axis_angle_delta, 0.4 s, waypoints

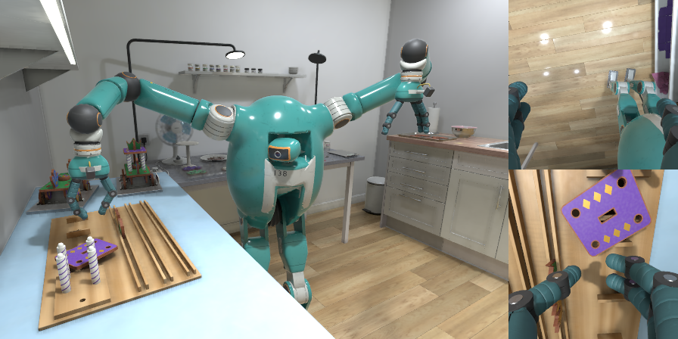R 289 -620 119, 2 -5 -100, 30 -95 5, 25, tips 0 -21 146, 12 21 147, -12 21 147. L 313 312 301, 1 0 -100, 0 -100 0, 126, tips 0 75 145, 12 -74 147, -12 -74 147. Base. Camera 1101 -418 414, -93 27 -25, 28 96 0

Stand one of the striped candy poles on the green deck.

right position: 0.3 0.2 0.0; rotation: -0.49 0.86 0.10 0.2; gripper: 2.5; thumb: 0.0 0.0 0.0; index: 0.0 -0.1 0.0; middle: 0.0 0.0 0.0
left position: 0.3 0.2 -0.2; rotation: -0.36 0.93 0.04 0.3
base: 2.2 0.6 2.7
